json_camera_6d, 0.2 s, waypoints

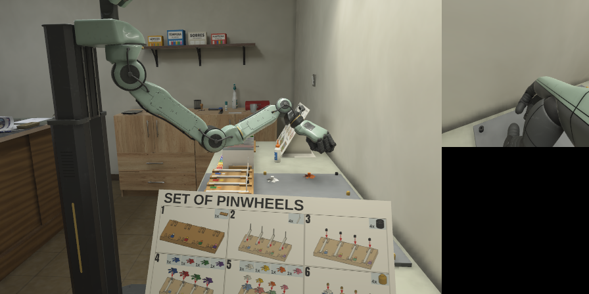R 443 23 1512, 38 83 40, 61 10 -79, 11, tips 23 35 128, 23 78 130, 8 53 90, -14 49 80. Base. Camera 498, -2 -97 -22
{"arm": {"position": [0.443, 0.023, 1.512], "rotation": [0.693, -0.547, 0.470, 0.610, 0.096, -0.786], "gripper": 0.011, "thumb": [0.023, 0.035, 0.128], "index": [0.023, 0.078, 0.130], "middle": [0.008, 0.053, 0.090], "ring": [-0.014, 0.049, 0.080]}, "base": [0.000, 0.000, 0.000]}

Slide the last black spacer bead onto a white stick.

{"arm": {"position": [0.480, 0.019, 1.526], "rotation": [0.684, -0.574, 0.451, 0.601, 0.093, -0.794], "gripper": 0.012, "thumb": [0.023, 0.035, 0.128], "index": [0.023, 0.079, 0.130], "middle": [0.008, 0.053, 0.089], "ring": [-0.013, 0.049, 0.080]}, "base": [0.000, 0.000, 0.000]}
